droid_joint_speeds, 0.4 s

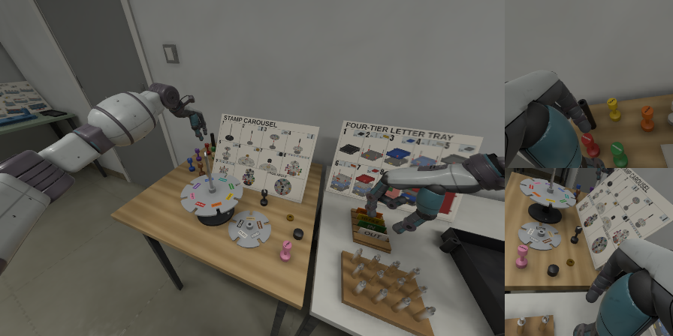R joints 117 64 -73 120 102 -63 -3, 622 -163 168, -13 7 -99, 50 86 0, 20, tips 21 30 153, 22 86 155, 9 55 92. L joints 100 62 -47 75 69 -66 30, 898 571 149, 8 -24 -97, -95 -31 0, 24, tips 21 -27 153, 22 -89 154, 9 -54 93. Torso joints 291. Base. Head 22 35. Camera 256 34 498, 76 31 -57, 38 -92 0

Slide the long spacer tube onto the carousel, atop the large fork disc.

[0.00, 0.00, 0.00, 0.00, 0.00, 0.00, 0.00, 0.83, 0.000, 0.000, 0.000, 0.000, 0.000, 0.000, 0.000, 0.000, 0.000, 0.37, -0.48, -0.10, -0.91, -0.31, 0.01, -0.11, 0.80, 0.000, 0.000, 0.000, 0.000, 0.000, 0.000, 0.000, 0.000, 0.000, -0.001, 0.000, 0.000, 0.000, 0.00, 0.00]
